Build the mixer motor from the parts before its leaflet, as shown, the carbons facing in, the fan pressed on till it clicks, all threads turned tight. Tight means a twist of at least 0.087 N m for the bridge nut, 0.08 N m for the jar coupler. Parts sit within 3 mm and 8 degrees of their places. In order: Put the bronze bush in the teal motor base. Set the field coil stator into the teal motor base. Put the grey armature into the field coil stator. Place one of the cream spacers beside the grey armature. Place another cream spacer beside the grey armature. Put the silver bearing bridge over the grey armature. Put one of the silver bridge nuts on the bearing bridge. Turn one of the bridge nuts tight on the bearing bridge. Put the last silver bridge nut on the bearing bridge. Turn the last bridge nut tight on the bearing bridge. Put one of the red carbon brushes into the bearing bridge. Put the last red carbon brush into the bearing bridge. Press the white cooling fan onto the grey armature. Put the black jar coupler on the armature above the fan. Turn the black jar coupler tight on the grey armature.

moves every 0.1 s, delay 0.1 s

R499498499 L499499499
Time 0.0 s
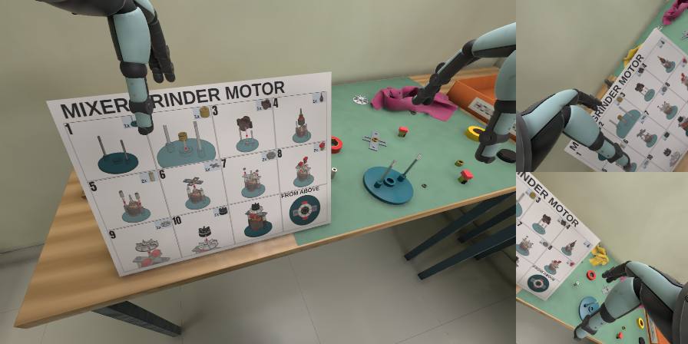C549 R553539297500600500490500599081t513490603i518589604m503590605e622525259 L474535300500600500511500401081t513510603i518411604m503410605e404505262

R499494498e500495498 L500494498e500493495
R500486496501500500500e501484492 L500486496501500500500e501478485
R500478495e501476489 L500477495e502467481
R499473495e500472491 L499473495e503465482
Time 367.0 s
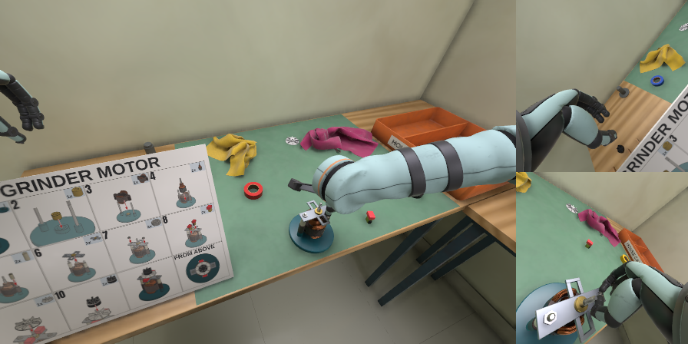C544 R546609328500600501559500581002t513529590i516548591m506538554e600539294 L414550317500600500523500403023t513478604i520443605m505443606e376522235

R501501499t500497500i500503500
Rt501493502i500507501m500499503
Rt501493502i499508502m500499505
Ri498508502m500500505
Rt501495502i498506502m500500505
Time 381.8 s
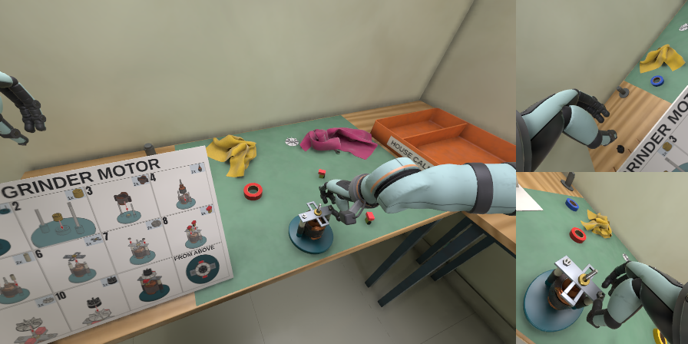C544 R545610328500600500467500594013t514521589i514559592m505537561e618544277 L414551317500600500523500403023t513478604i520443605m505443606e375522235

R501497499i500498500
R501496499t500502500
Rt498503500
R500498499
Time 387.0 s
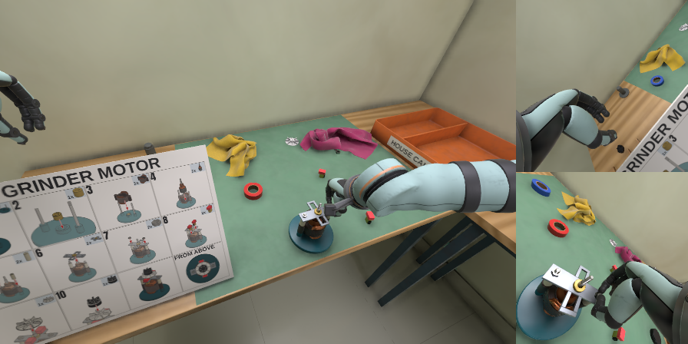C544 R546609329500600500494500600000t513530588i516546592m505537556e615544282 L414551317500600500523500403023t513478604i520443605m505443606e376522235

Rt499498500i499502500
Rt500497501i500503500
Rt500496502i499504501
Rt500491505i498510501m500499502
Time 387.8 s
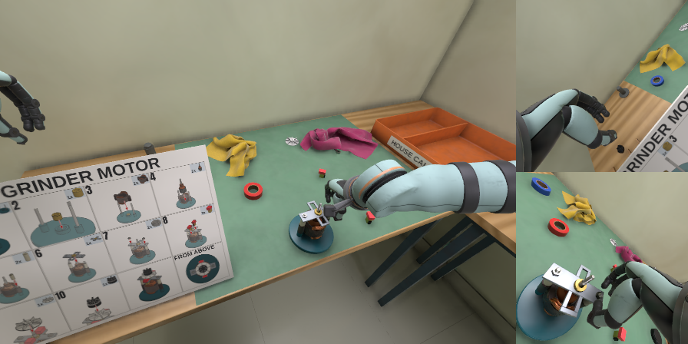C544 R546610329500600500494500600014t513521590i514559592m505537560e615544281 L414551317500600500523500403023t513478604i520443605m505443606e376522235

R500498498
R500497499m500500501
R500497499
R500497499t500502500
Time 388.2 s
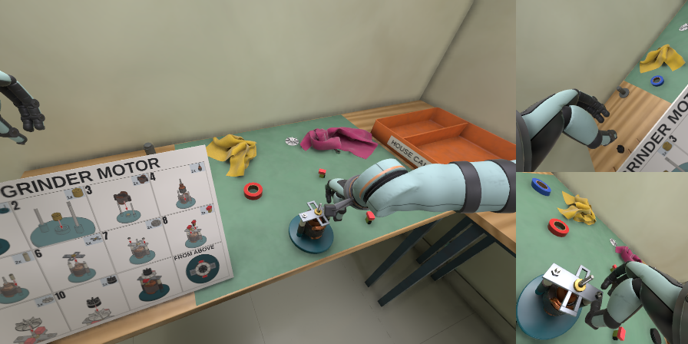C544 R546610328500600500494500600015t515519591i514556592m505536562e615544281 L414551317500600500523500403023t513478604i520443605m505443606e376522235

R500497499t500504500
Rt500504499
hold
hold
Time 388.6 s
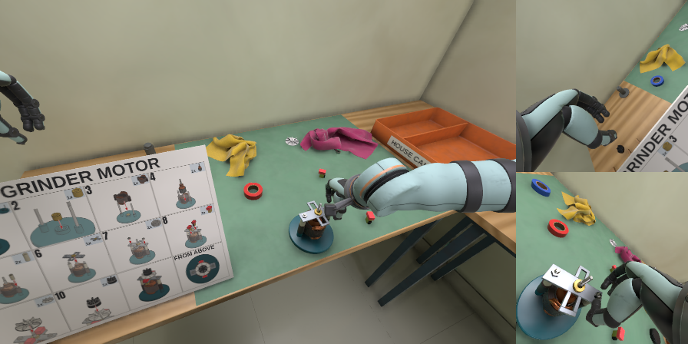C544 R546609328500600500494500600011t515522591i514556592m505537562e615544281 L414551317500600500523500403023t513478604i520443605m505443606e376522235

R500498499500487500500t499500499i500499499
R500498499500472500500t500502499i501496498m500500499e512496485
R500498499500465500500t499499500i500499500m499500500
R500499499500463500500t500502499i500497499m500500499
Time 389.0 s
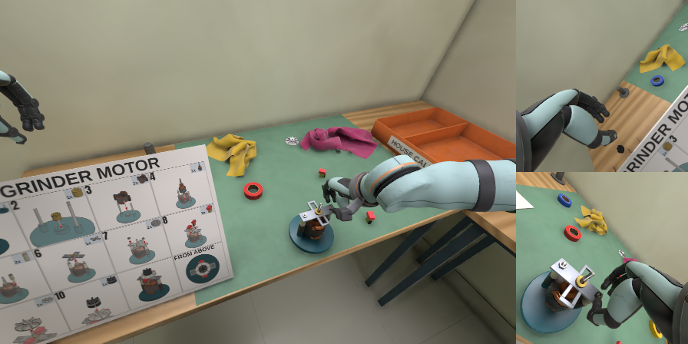C544 R545609328501600500468501595009t514524590i515554591m505537562e618542278 L414550317500600500523500403023t513478604i520443605m505443606e376522235

R500499500500464501500t500500501i500502501m500500501
R499499500500469501500
R499498500501482501500
hold
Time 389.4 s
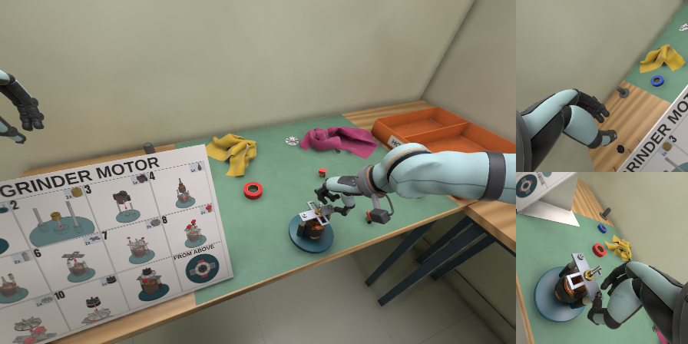C544 R545609328500600500426500567010t514524591i515555592m505536563e620541274 L414550317500600500523500403023t513478604i520443605m505443606e375522235

R500498499500499500500
hold
R500499499
Rt500503500i500497500
R501499499500501501500t500503499i500498499m500500499
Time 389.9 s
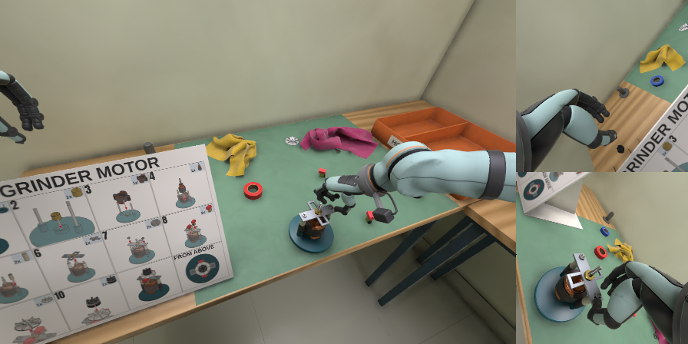C544 R545609328501600500425500566009t514524591i515555592m505536563e620541274 L414550317500600500523500403023t513478604i520443605m505443606e375522235

R501499498500502501500t501508497i501493497m500500498
R500499498500502500500t500500499i500498499m500500499
R500499499500502499500t501504498i501494498m500500499
R500500499t501508496i501492496m500500497
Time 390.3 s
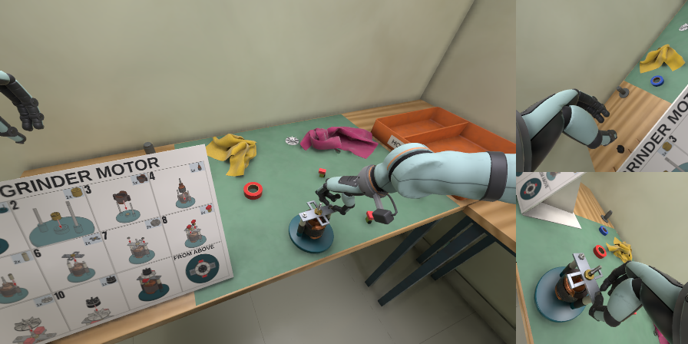C544 R545609328500600500427500569003t515528589i515550590m505536561e620541274 L414550317500600500523500403023t513478604i520443605m505443606e375522235

R500501499t501510496i502491496
R499502499t500498502i499505503m500500502
R499503499t500496502i499507504m500500502
Rt500496502i498508504m500500503
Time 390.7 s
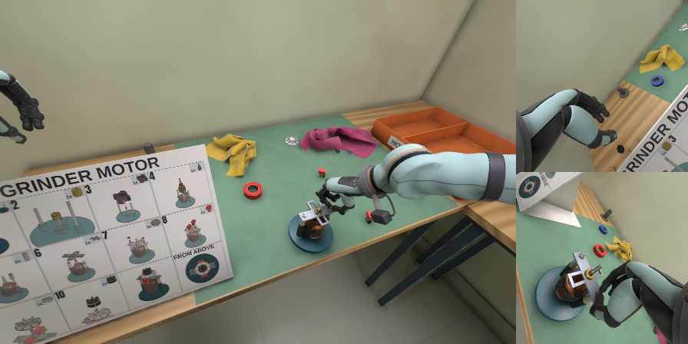C544 R545609328500600500427500569000t515529589i516547588m505536560e620542274 L414550317500600500523500403023t513478604i520443605m505443606e375522235

Ri498508505
Rt500499500i498507505
Ri499503502
Rt500503501i500500502
Rt500505500i500496501
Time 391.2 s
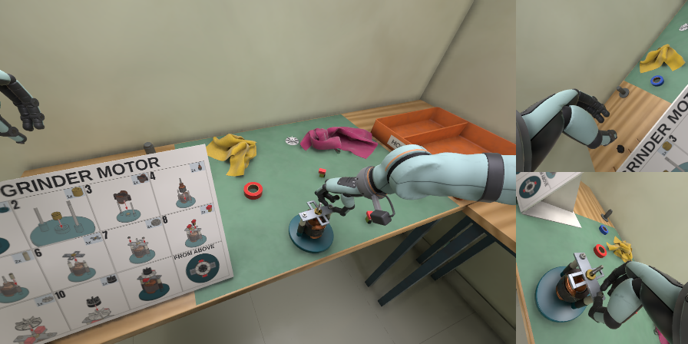C544 R545610328500600500427500569005t515526590i515552591m505536562e620542274 L414550317500600500523500403023t513478604i520443605m505443606e376522235

hold
Rt500499500i500496501
Ri500496501
Rt500502499i500497499
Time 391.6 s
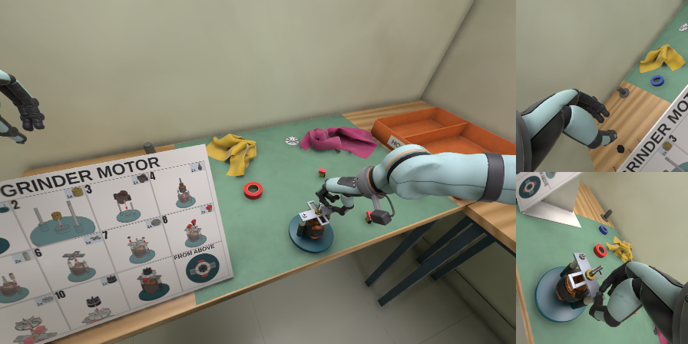C544 R545609328500600500427500569002t515528590i515548591m505536562e620542274 L414550317500600500523500403023t513478604i520443605m505443606e376522235

R501502499500500500500t501512494i502491494m500500498
Rt502519489i503486490m500500497
Rt503520488i504484489
Rt503521487i504483488m500500497
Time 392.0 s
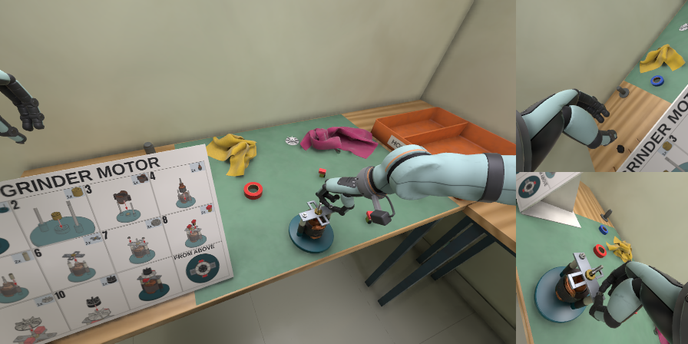C544 R545610328500600500427500569001t515528590i516547591m505536560e621542274 L414550317500600500523500403023t513478604i520443605m505443606e376522235

Rm500500497
hold
Rm500500497
R501502499500502500500
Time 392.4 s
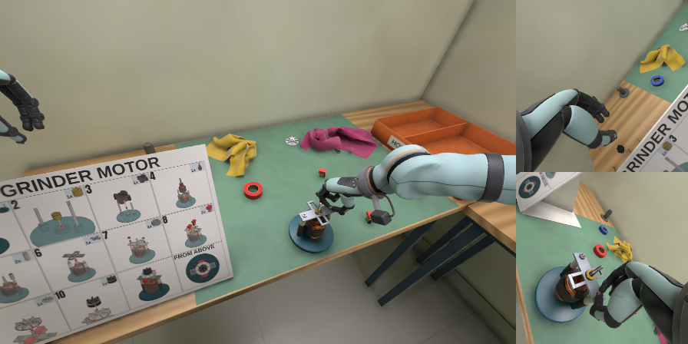C544 R545610328500600500427500569001t515529590i516547591m506536557e621542274 L414550317500600500523500403023t513478604i520443605m505443606e376522235

R501502499500512500500
R501502499499522500500m500500498
R502502499499529500500
R502502499500533500500
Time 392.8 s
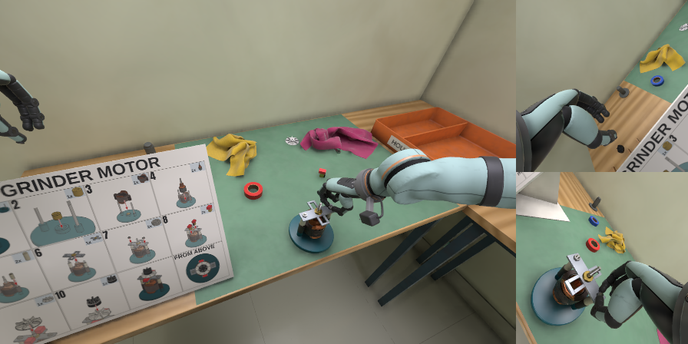C544 R545610328500600499450501587000t512529590i516547591m506537554e620543275 L414550317500600500523500403023t513478604i520443605m505443606e376522235

R502502499501532500500m500501499e489502515
R503501499501527500500
R503501499500516499500
R502501499500506499500
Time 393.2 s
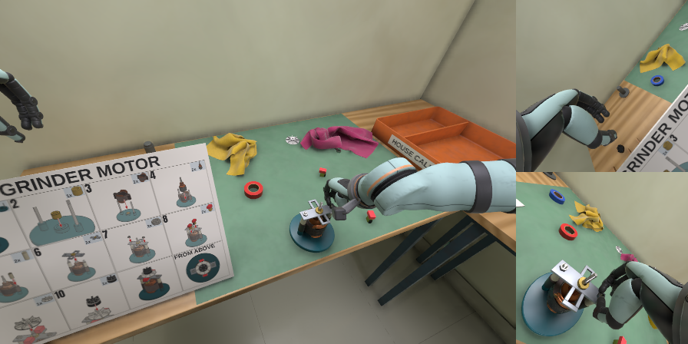C544 R546609328500600500485500599001t510529590i516547591m506537553e617542280 L414550317500600500523500403023t513478604i520443605m505443606e376522235

hold
hold
Rt508516490i503486491
Rt503506497i501495497
Rt500499500i500501500
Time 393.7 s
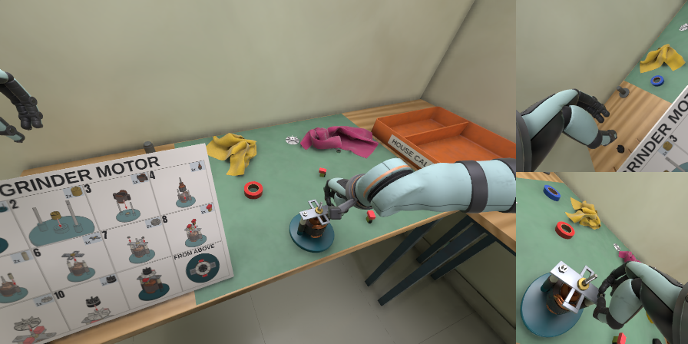C544 R545609328500600500486500599001t510529590i516547591m506537553e616542280 L414550317500600500523500403023t513478604i520443605m505443606e376522235

hold
Rt500497500i500502500
R502501499t500497500i499503500
Rt501493501i499507501m500500501
Rt503493501i498508501m500499505
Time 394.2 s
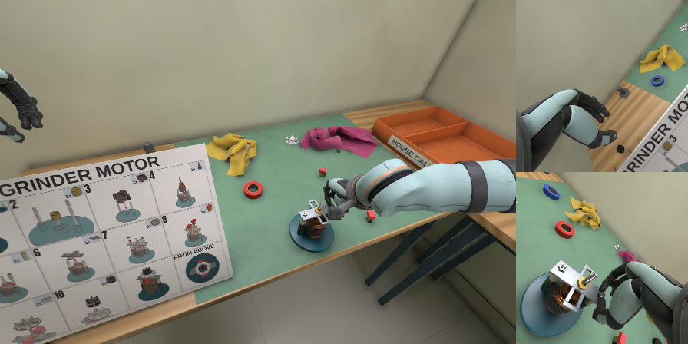C544 R545609328500600500487500599004t510527589i516549590m506537553e616542280 L414550317500600500523500403023t513478604i520443605m505443606e376522235

Rt504494502i498508502m500498506
Rt505496502i498507502m500499506
Rt505498501i500502501m500500505
R500499499i500499500
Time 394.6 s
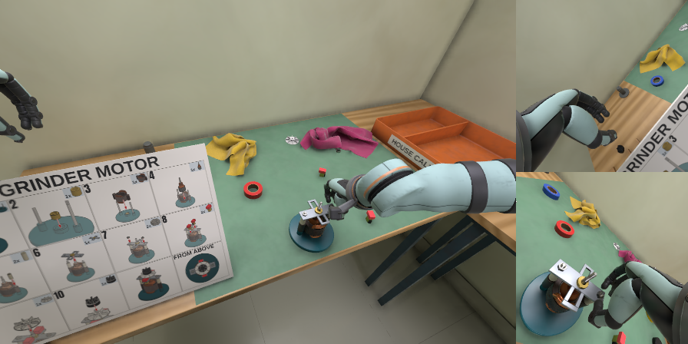C544 R545609328500600500487500599012t513522590i514558592m506536559e616542280 L414550317500600500523500403023t513478604i520443605m505443606e376522235

R500498499t504499501i501497500
R500497499t502499501
R501496499i500499500
Rt499501501
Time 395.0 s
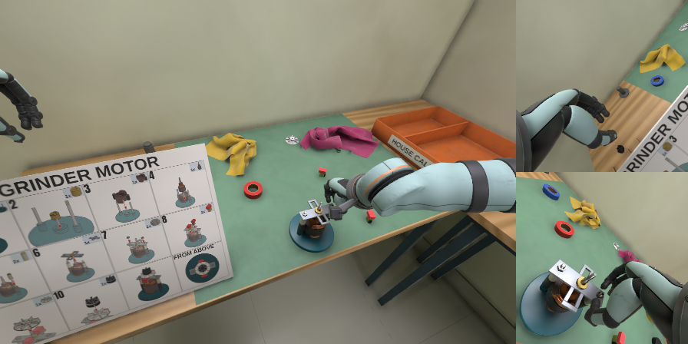C544 R545609328500600500487500599012t517521590i515556592m506536562e616542280 L414550317500600500523500403023t513478604i520443605m505443606e376522235

R500498499t498502500
hold
Rt498502499
R500498499500498500500t499500500i500499500
R500498499500484500500t499501500
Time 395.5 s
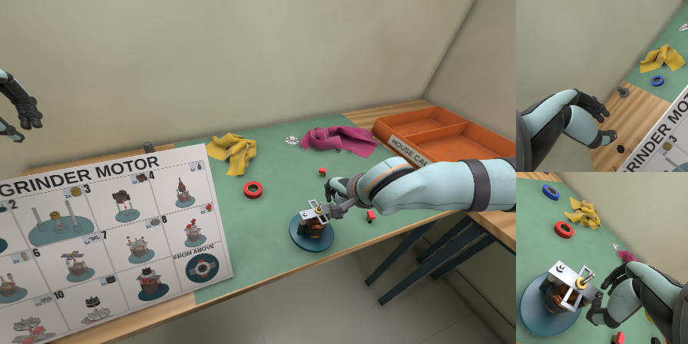C544 R546608328500600500487500599011t515523591i514556592m506536562e616542280 L414550317500600500523500403023t513478604i520443605m505443606e376522235

R500498500500469500500
R501498500500463501500
R501499500500465501500
R500499501500478501500
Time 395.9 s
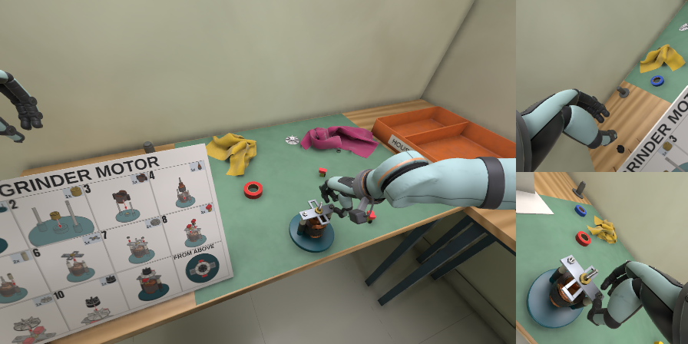C544 R545608328501600500450500587009t514523591i514555592m506536562e620541275 L414550317500600500523500403023t513478604i520443605m505443606e376522235

hold
R500498499500499500500
hold
Rt500502500i500497500
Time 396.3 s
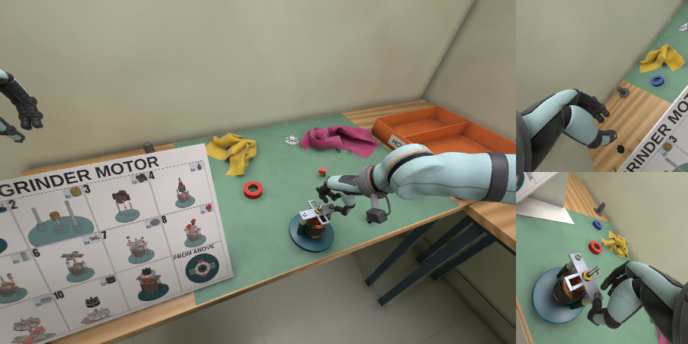C544 R545608328500600500434500575009t514523591i514555592m506536562e621541273 L414550317500600500523500403023t513478604i520443605m505443606e376522235

R500499499500499500500t500502499i500497499
R500499499t501507497i501493496m500500499
R500499499500499500500t500501500i500499500m500500501
R500499499500498500500t501503499i501496499m500500499
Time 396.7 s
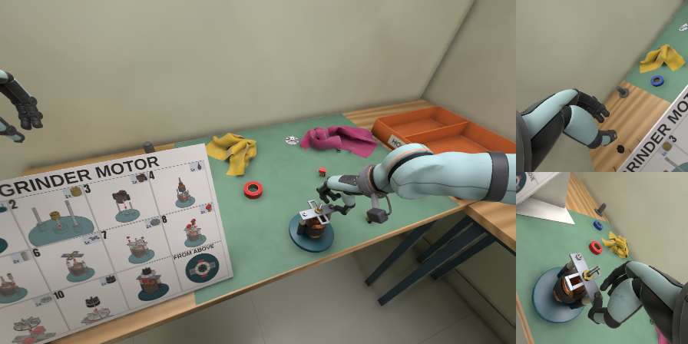C544 R545608328500600500433500575003t515527589i515550590m506536562e620541273 L414550317500600500523500403023t513478604i520443605m505443606e375522235

R500500499t501507497i501493497m500500498
R500501499t501508496i502492496m500500497
R500502499t500498501i499504502m500500502
R500503499t500498502i499506503m500500502
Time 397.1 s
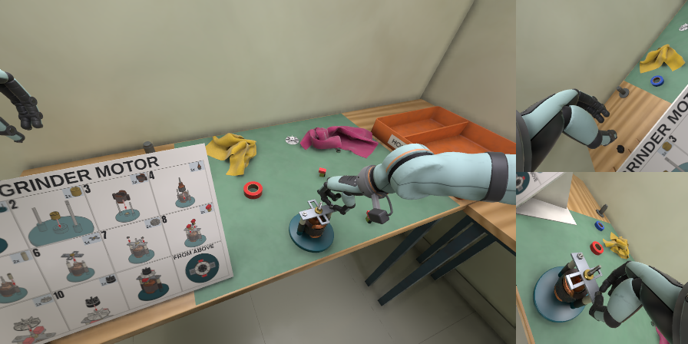C544 R545609328500600500432500574001t515528589i516547589m506536560e620541274 L414550317500600500523500403023t513478604i520443605m505443606e375522235

Ri498506503
Rt500498502
Ri499504502
Ri499504502
Rt500499501i500500502
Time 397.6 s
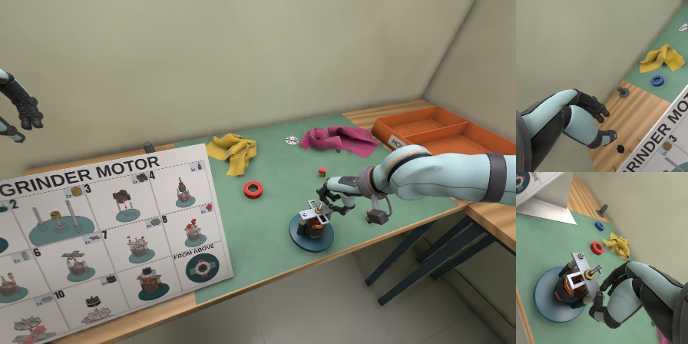C544 R545609328500600500432500574004t515527590i515551591m506536562e621542274 L414550317500600500523500403023t513478604i520443605m505443606e376522235

Rt500500501i500496501
hold
Ri500495500
Ri500496501
Rt500500499i500500501
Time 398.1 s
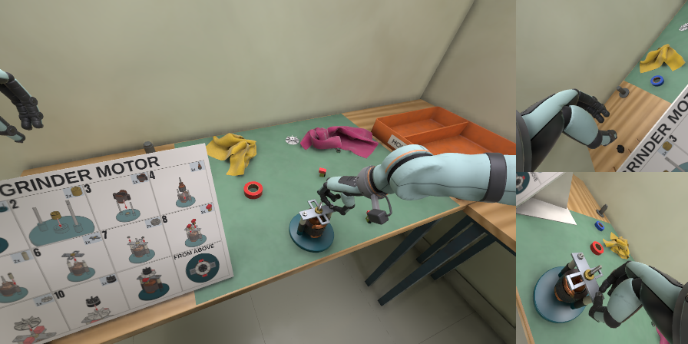C544 R545609328500600500432500574002t515527591i515547591m506536562e621542274 L414550317500600500523500403023t513478604i520443605m505443606e376522235

Rt501507497i501495497m500500499
Rt501513493i502490493m500500498
Rt502517491i503487491m500500497
hold
Rt502517491i502486491m500500497
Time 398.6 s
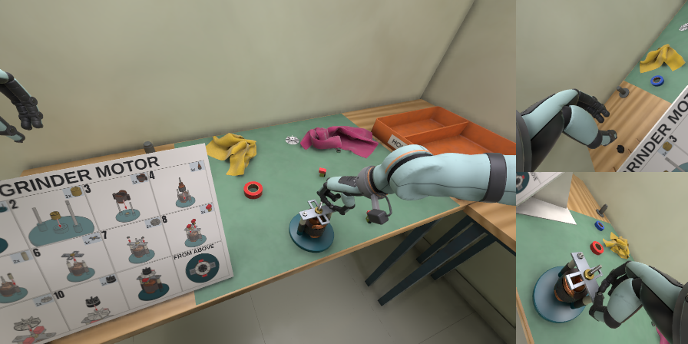C544 R545609328500600500432500574001t515528590i516546591m506536559e620542274 L414550317500600500523500403023t513478604i520443605m505443606e376522235

hold
Rm500500497
R500502499500502500500
R500502498500512500500
R501502498500522500500m500500498
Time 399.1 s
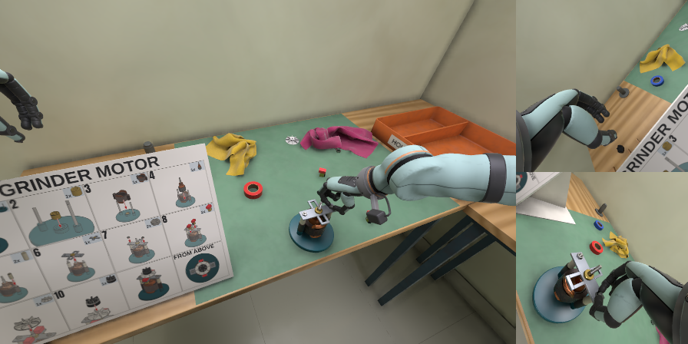C544 R545609328500600500435500576000t514528590i516547591m506536556e620542274 L414550317500600500523500403023t513478604i520443605m505443606e376522235

R501502498500529500500
R501502498500533500500
R501502499500531500500m500501499e489502516
R502502499500527500500
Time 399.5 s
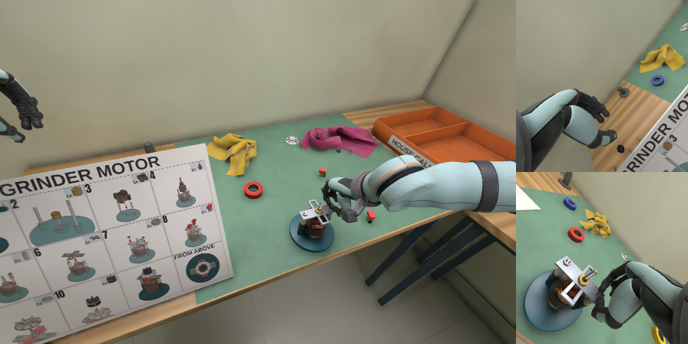C544 R546609328500600500479500598001t511528590i516547591m506537554e618543279 L414550317500600500523500403023t513478604i520443605m505443606e376522235

R502501499500517500500
hold
Rt509517490m500501499
hold
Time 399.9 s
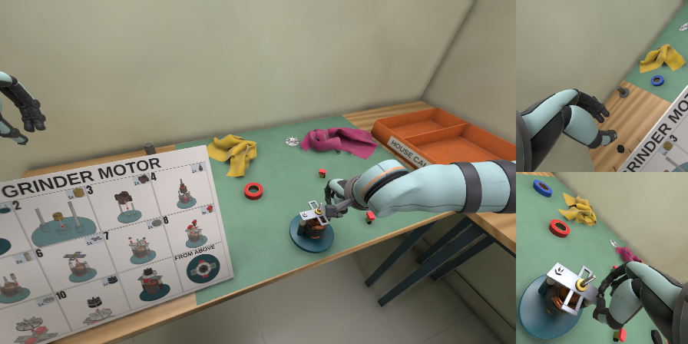C544 R546610328500600500493500600001t510528590i516547591m506538553e616544281 L414551317500600500523500403023t513478604i520443605m505443606e376522235

Rt507513493i501488493
Rt502505498i500496498m500499500
Rt500499500i499500500m500499501
Rt499498500i499502500
Rt500497500i500503500
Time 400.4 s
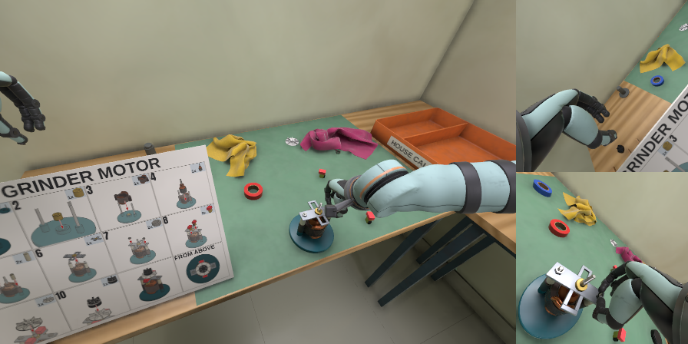C544 R546610329500600500493500600002t510528590i516547591m506537553e615544281 L414551317500600500523500403023t513478604i520443605m505443606e376522235

Rt500497500
Rt500493502i499508501m500500501
Rt503493501i499509501m500499505
Rt504494501i498509501m500500505
Rt505496501i498504501m500500505
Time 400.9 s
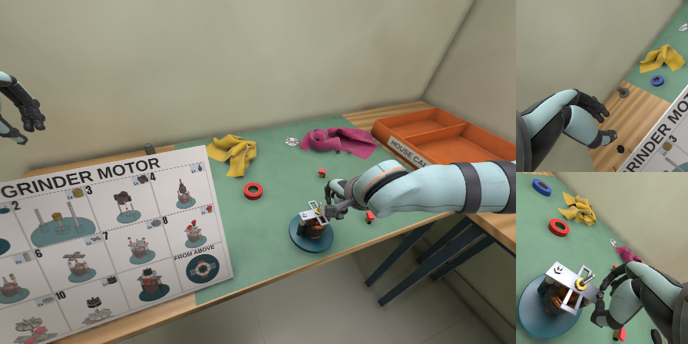C544 R546610328500600500494500600009t510523590i516553591m506537555e615544281 L414551317500600500523500403023t513478604i520443605m505443606e376522235

Rt505498501i499500500m500500504
R500499498i500498500m500500503
R500497499t503499501m500500502
R500496499
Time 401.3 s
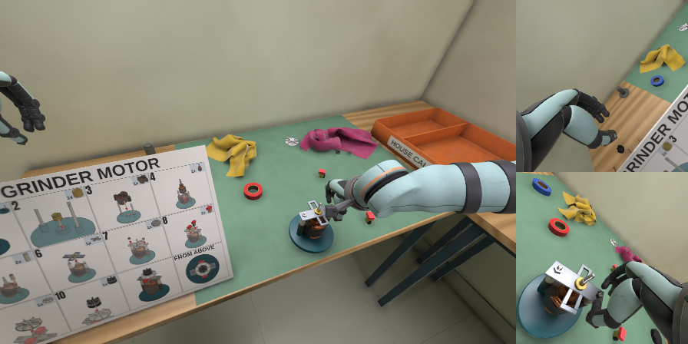C544 R546610328500600500494500600013t515521590i514557592m506536561e615544281 L414551317500600500523500403023t513478604i520443605m505443606e375522235

R500496499t500502501
Rt498503500
hold
hold
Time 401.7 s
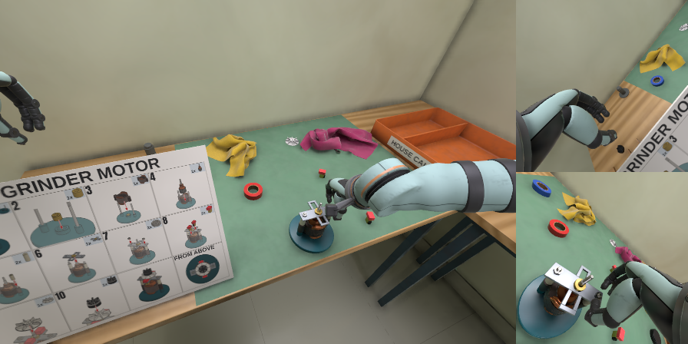C544 R546609328500600500494500600012t516521591i515556591m506537562e615543281 L414551317500600500523500403023t513478604i520443605m505443606e376522235

R500498499500483500500
R500498499500466500500t500501499i500498499
R500498499500460500500t500501500i500499500
R500499499500462500500t500501500i500498500
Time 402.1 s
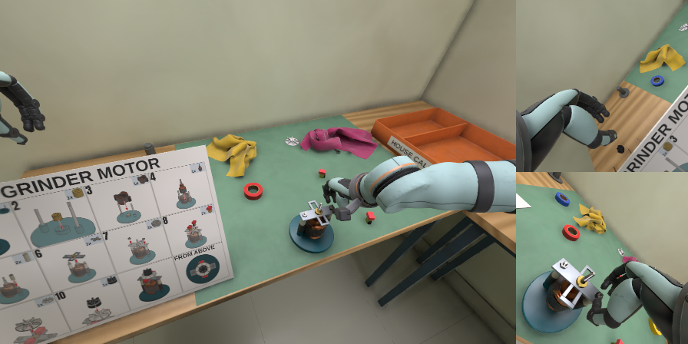C544 R546609328500600499469501595010t515523590i515555591m506537562e619543277 L414551317500600500523500403023t513478604i520443605m505443606e376522235

R500498500501476501500i500501501
R500498500
Ri500501500
Rt500499500
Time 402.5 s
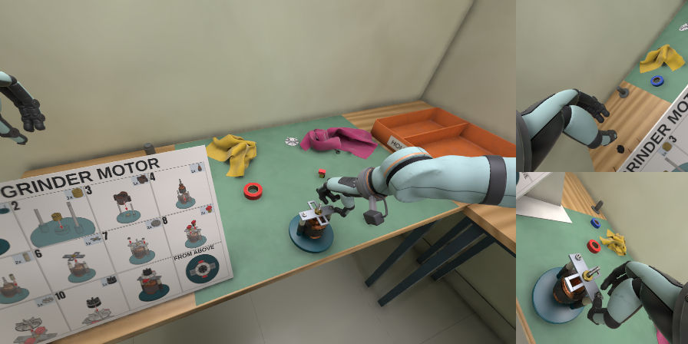C544 R545609328500600500437500578009t515524590i515555592m506537562e621542274 L414551317500600500523500403023t513478604i520443605m505443606e375522235

Rt500502500i500497500
R500499498500498500500t500502499i500497499
R500499499500496500500t500507497i501493497m500500499
R500499499500496500500t500499500i500499500m500500501
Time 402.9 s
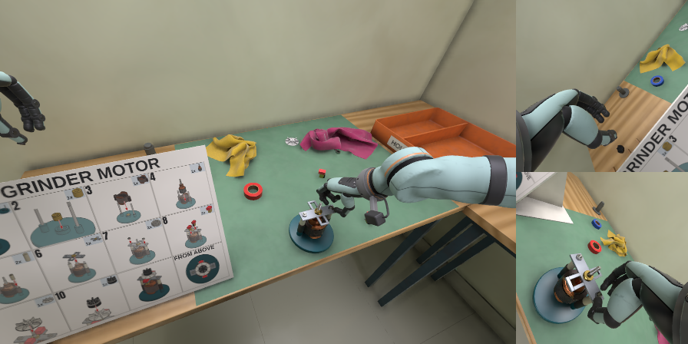C544 R545609328500600500435500576005t515527589i515552591m506537562e621542274 L414551317500600500523500403023t513478604i520443605m505443606e375522235

R500499499500497500500t501504499i501495499m500500499
R501500499t500498502i500502502m499500501
R501501499t500501500i500498500
R500502499t499499501i499503501m500500501
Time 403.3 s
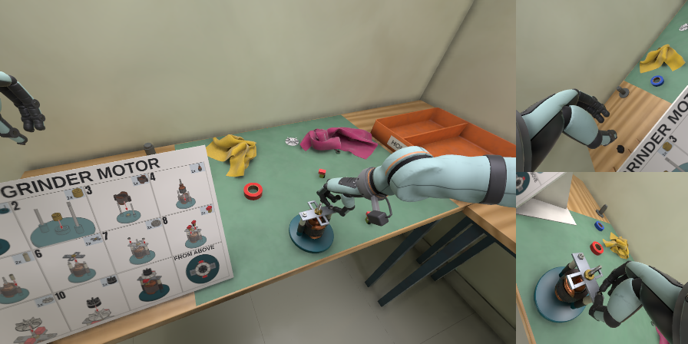C544 R546610328500600500433500574003t515528590i516550591m505536562e621542273 L414551317500600500523500403023t513478604i520443605m505443606e375522235

R500502499t500499501
hold
R500501499i499503502
hold
Ri499503502
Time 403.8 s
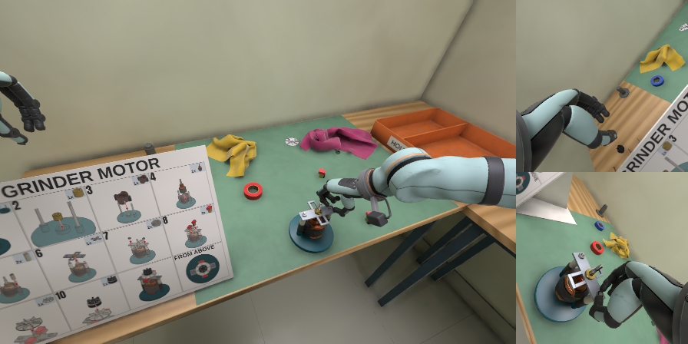C544 R546610328500600500433500574003t515528590i515550591m506536562e621543274 L414551317500600500523500403023t513478604i520443605m505443606e375522235

Rt500502501i500500502
Rt500504501i500497502
Ri500496501
Rt500499500i500496501
Rt501503498i501497499
Rt502511494i502491494m500500498
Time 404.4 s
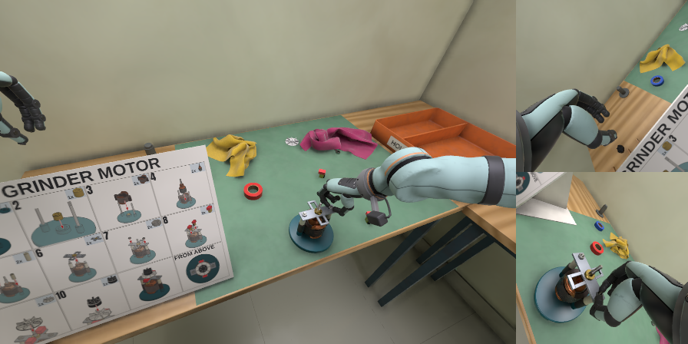C544 R545610329500600500433500574001t514528591i515548591m506536562e621543274 L414551317500600500523500403023t513478604i520443605m505443606e376522235

Rt503519489i503485490m500500497
Rt503521487i503484488
Ri504483488m500500497
Rt503521487m500500497
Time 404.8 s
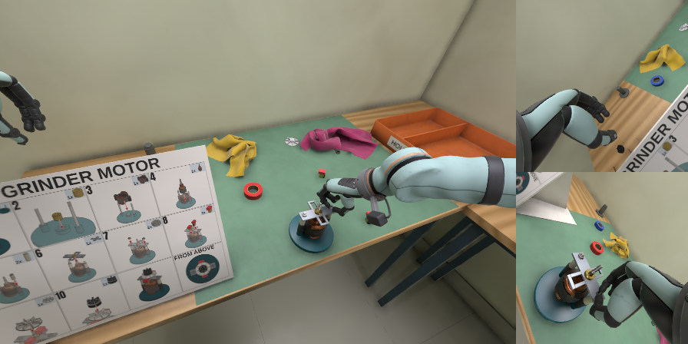C544 R545610328500600500433500574000t515529590i516547591m506537559e621543274 L414551317500600500523500403023t513478604i520443605m505443606e375522235

hold
Rm500500497
hold
R500502499500501500500
R501502499500511500500m500500498
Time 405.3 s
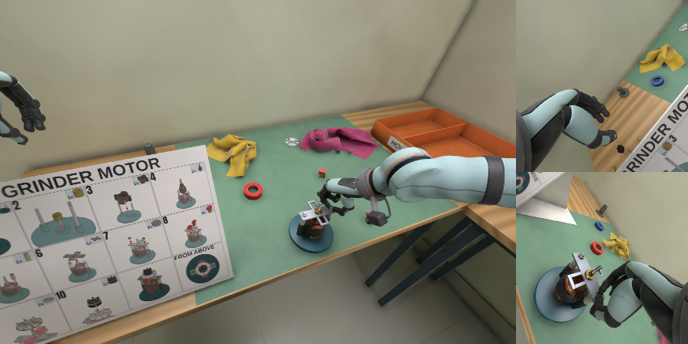C544 R545610328500600500433500574000t514529590i515547591m506537555e621543274 L414551317500600500523500403023t513478604i520443605m505443606e376522235

R501502498500522499500e496501507
R501502498500529499500
R501502499500533500500m500501499
R502502499500532500500
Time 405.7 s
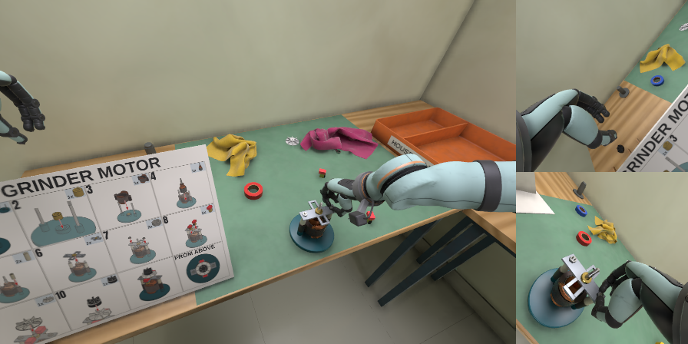C544 R546610328500600500468500595000t511529590i516548591m506537553e619543277 L414551317500600500523500403023t513478604i520443605m505443606e376522235

R502502499501527500500
R502502499501516500500
R502502499500506500500
Rt510521486
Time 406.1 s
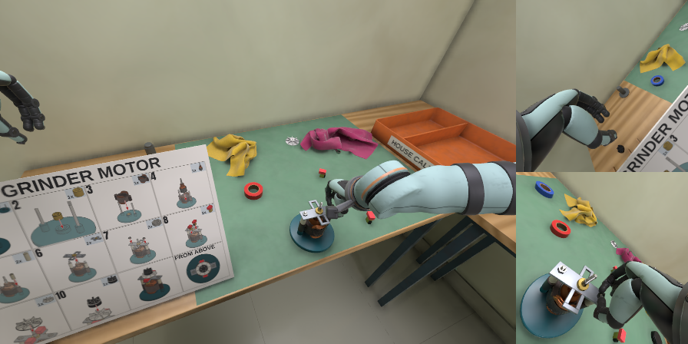C544 R546610328500600501493499600001t509529590i516548591m506538553e616544281 L414551317500600500523500403023t513478604i520443605m505443606e376522235

hold
Rt508517490i503486491
Rt503506497i501495497
Rt500499500i500501500
Rt500498500
Rt500497500i500502500
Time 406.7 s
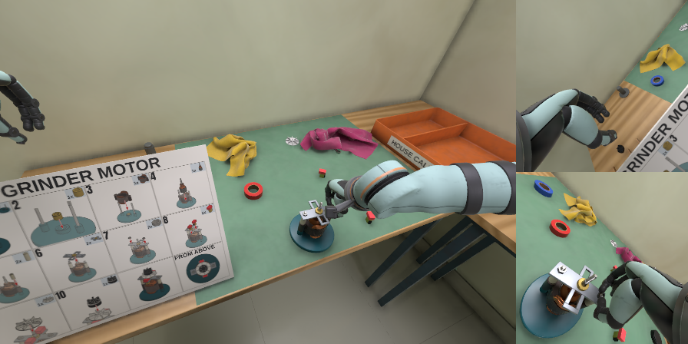C544 R546610328500600501493499600001t509529590i516548591m506538553e616544281 L414551317500600500523500403023t513478604i520443605m505443606e376522235

R502501499t500497501i499503501
Rt501493501i499507501m500500501
Rt503493502i498509502m500499505
Rt505493501i498509501m500500505
